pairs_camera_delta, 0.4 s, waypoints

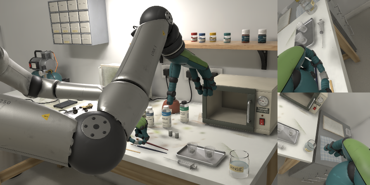R 127 8 785, 6 96 27, 81 -21 55, 96, tips 15 -12 123, 21 106 124, 4 106 125, -13 107 122, -28 104 102. L -4 202 1162, 7 96 28, -92 -5 40, 5, tips 18 -32 107, 18 -60 109, 6 -44 65, -10 -41 58, -22 -40 53. Camera 548, -6 -96 -27

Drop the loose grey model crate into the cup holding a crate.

R: position x=+0 y=+0 z=+0 | L: position x=+84 y=-25 z=-20 rotation rx=-1.0 ry=-12.4 rz=-3.4 grip=-5 thumb thumb_x=+0 thumb_y=-3 thumb_z=-2 index index_x=+1 index_y=+5 index_z=-2 middle middle_x=+0 middle_y=-1 middle_z=-1 ring ring_x=+0 ring_y=-1 ring_z=-1 little little_x=+0 little_y=+0 little_z=+0
